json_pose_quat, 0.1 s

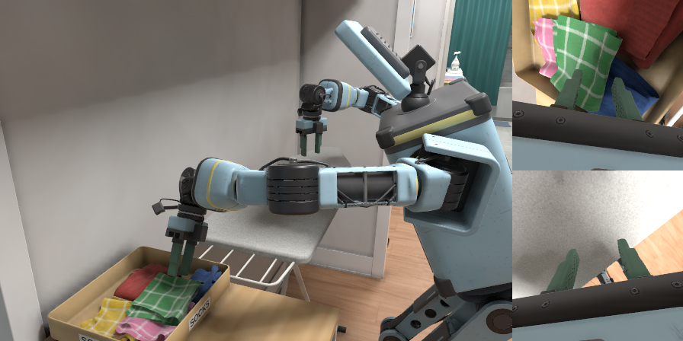R 430 -300 1035, -1 1 -100, -62 -79 0, 56. L 608 407 930, 5 49 -87, -8 -87 -50, 43. Base. Camera 179 1155 1466, 29 -90 -33, -95 -30 -1
{"right": {"position": [0.430, -0.300, 1.035], "rotation": [0.002, -0.945, 0.327, 0.005], "gripper": 0.056}, "left": {"position": [0.608, 0.407, 0.930], "rotation": [0.256, -0.966, 0.045, -0.015], "gripper": 0.043}, "base": [0.000, 0.000, 0.000]}

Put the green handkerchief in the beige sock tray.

{"right": {"position": [0.430, -0.299, 1.035]}, "left": {"position": [0.607, 0.400, 0.935], "rotation": [0.247, -0.968, 0.045, -0.016]}}
